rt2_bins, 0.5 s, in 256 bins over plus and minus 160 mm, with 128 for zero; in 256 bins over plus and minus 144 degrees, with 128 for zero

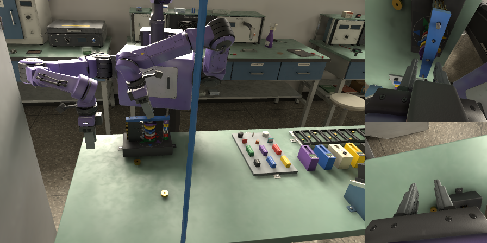R 461 -181 112, 0 0 -100, -98 -20 0, 35. L 317 7 171, -6 34 -94, -98 -20 -1, 36. Base. Camera 1267 162 698, -86 -2 -51, -6 100 5

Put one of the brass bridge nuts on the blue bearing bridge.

0 128 128 128 128 128 128 159 205 154 113 123 127 152 158 128 128 128
